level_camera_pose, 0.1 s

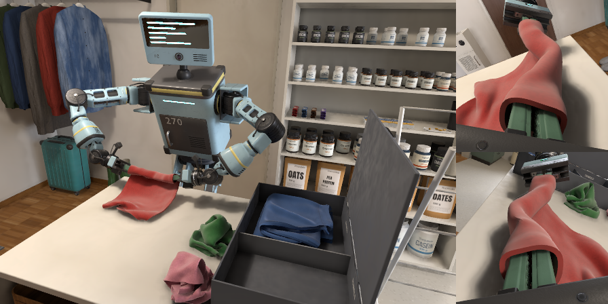R -396 572 1248, 93 20 -32, -16 -56 -81, 3. L -238 570 1184, -93 21 30, 36 55 75, 4. Base. Camera 1467, 1 35 94, 100 -4 0
R401643562593520468484444419003 L441643546407521530536555575004 B500500500

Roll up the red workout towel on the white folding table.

R402648565589533470491447416000 L442648549410534529543552573007
